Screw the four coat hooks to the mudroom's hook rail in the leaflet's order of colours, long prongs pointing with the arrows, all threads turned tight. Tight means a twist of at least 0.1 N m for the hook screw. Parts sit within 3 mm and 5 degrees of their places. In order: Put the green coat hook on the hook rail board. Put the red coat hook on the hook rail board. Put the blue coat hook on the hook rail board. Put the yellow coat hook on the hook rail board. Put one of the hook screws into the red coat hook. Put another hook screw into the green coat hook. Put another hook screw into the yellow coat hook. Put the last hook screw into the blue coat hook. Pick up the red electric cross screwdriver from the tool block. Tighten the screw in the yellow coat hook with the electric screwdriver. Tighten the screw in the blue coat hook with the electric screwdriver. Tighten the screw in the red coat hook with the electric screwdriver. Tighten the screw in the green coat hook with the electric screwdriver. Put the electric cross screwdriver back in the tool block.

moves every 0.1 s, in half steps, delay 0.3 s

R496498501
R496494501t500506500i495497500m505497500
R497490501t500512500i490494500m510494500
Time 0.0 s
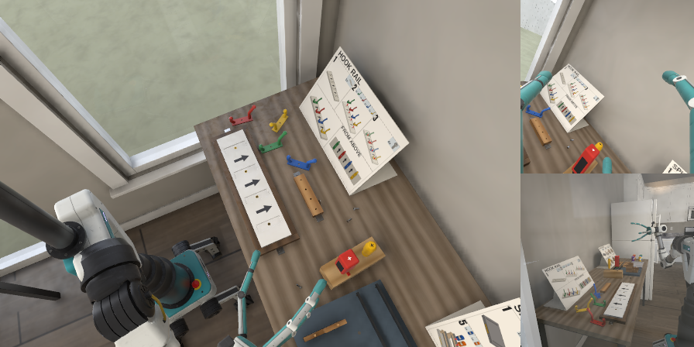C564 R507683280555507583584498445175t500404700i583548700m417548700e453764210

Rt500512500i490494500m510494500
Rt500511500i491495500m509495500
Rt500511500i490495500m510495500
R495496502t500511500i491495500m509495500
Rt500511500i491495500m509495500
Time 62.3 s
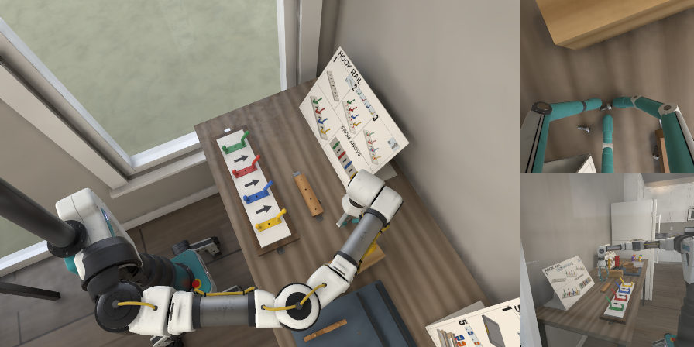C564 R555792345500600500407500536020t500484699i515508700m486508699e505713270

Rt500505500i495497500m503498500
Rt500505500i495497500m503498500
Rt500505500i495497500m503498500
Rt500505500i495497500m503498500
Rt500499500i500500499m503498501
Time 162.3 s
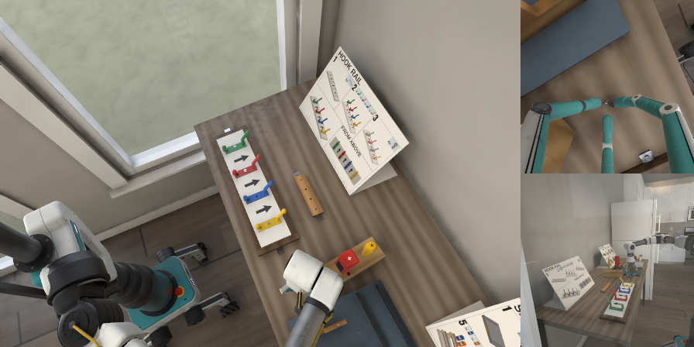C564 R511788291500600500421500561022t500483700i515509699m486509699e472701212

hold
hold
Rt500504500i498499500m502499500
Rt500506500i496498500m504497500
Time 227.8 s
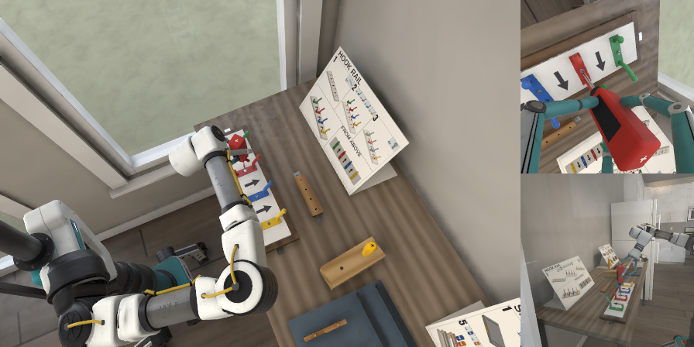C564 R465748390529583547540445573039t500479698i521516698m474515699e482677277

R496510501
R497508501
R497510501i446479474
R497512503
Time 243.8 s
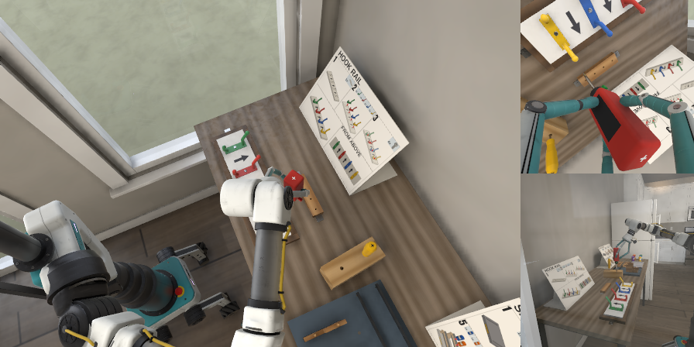C564 R509727345536585538556448565039t500479698i521515698m474515699e477678230

R575486393498526499500
R574490395499524497500
R569500402499524497500
R561516413499520497500
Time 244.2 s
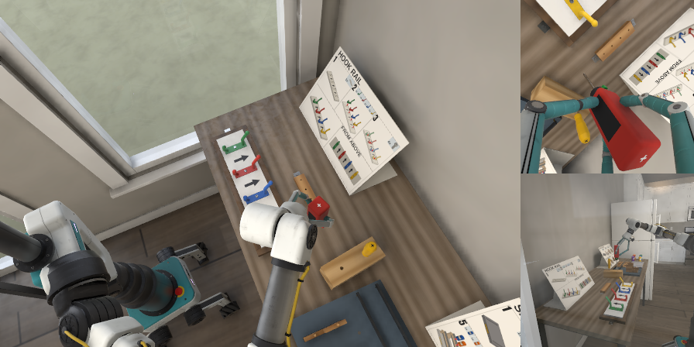C564 R523725325541586532565448556039t500479698i521515698m474515699e473681218

R544538437499516497500
R528552459499510497500
R511552481e490516481
R503538492i444480471
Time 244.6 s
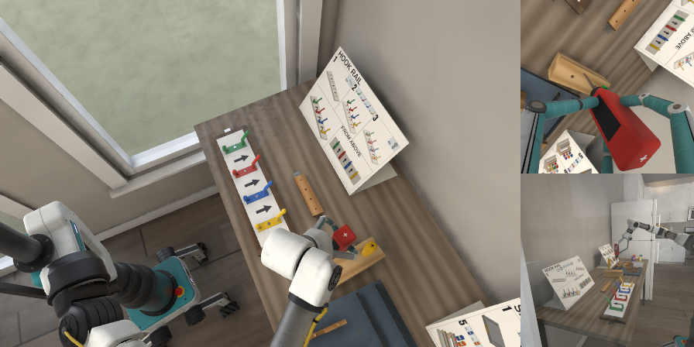C564 R537726307546585525572448546039t500479698i521515698m474515699e469685210

R496518499
hold
Rt500520493i443480471
R495496502
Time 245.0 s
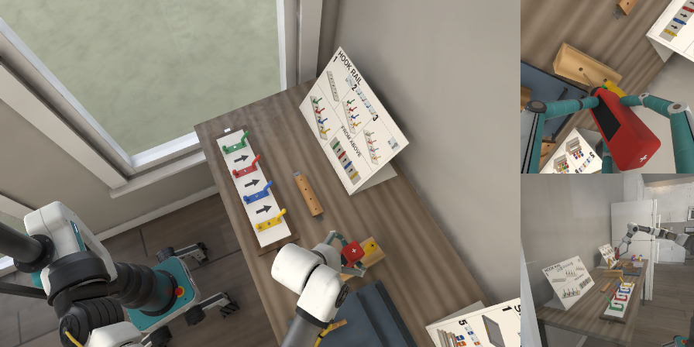C564 R541735301547585523573448543039t500479698i521515698m474515699e467688206

hold
R495498502i444480471
R495504502
R493510502
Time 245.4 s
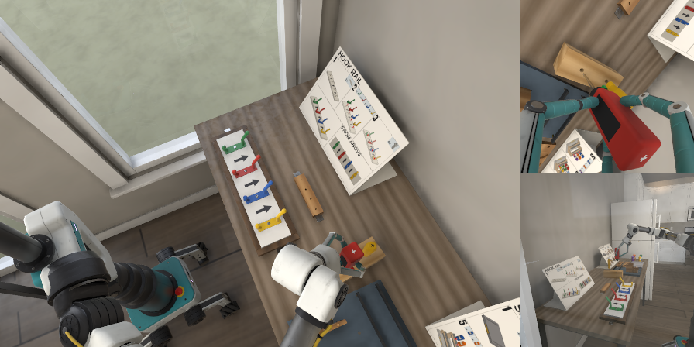C564 R541736301547585523573448543039t500479698i521515698m474516699e467688206

R496514501
R496514501
R496514501
R496514501
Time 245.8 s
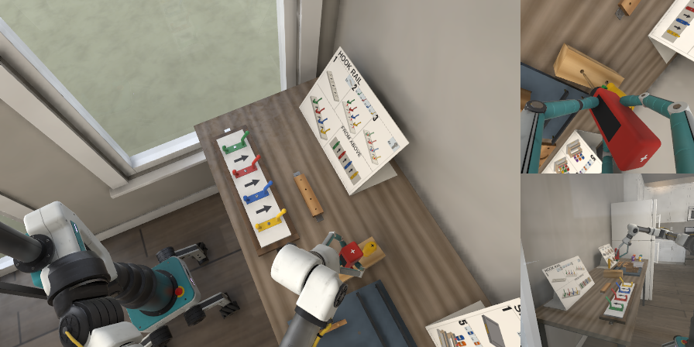C564 R541738301547585523573448543039t500479698i521515698m474516699e467689206

R496514501
R496512501
R496506501
hold
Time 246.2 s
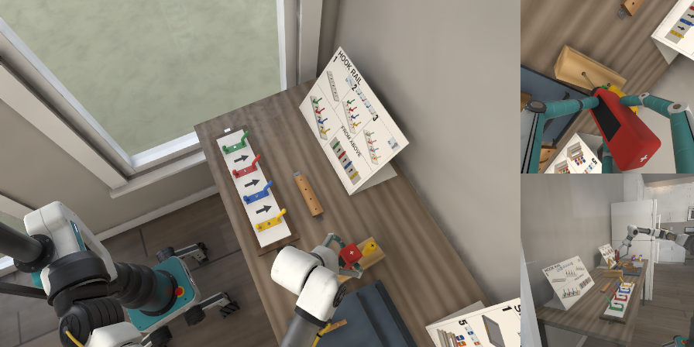C564 R541741301547585523573448543039t500479698i521515698m474516699e467690206

hold
hold
hold
hold
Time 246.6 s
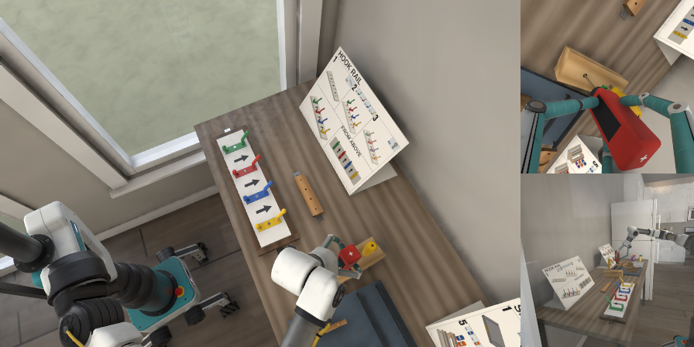C564 R541743301547585523573448543039t500479698i521515698m474516699e467691205

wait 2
R497506501
R500520500499500502500
R498534499
R498540499
R496540501
R496536501
R496528501
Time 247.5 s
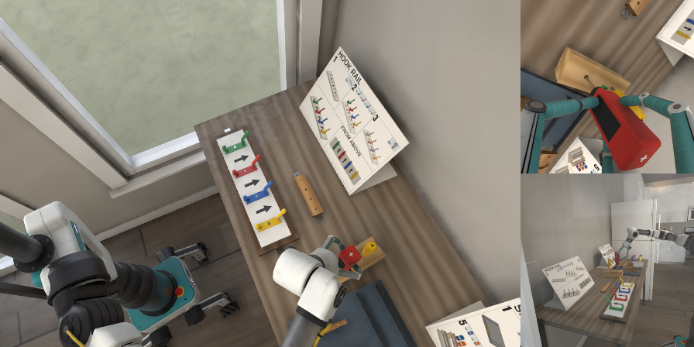C564 R541748301546586522574449543039t500479698i521515698m474516699e467692206

R496518501
R496508501
hold
hold
